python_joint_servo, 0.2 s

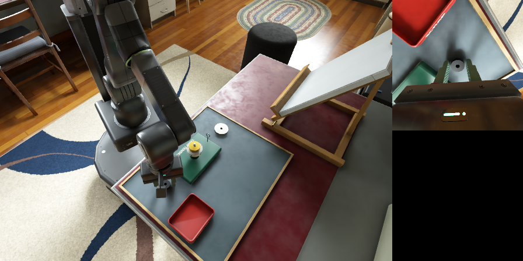R joints -2 28 93 0 58 -157, 506 -47 26, 0 0 -100, -34 -94 0, 37. Torso joints 192. Camera 797 -129 670, -51 34 -79, 54 84 1
arm.servo_j([-0.042, 0.496, 1.622, -0.004, 1.020, -2.749])
arm.gripper.move(0.037)
torso.move(0.192)

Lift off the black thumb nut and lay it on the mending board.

arm.servo_j([-0.044, 0.481, 1.620, -0.007, 1.028, -2.755])
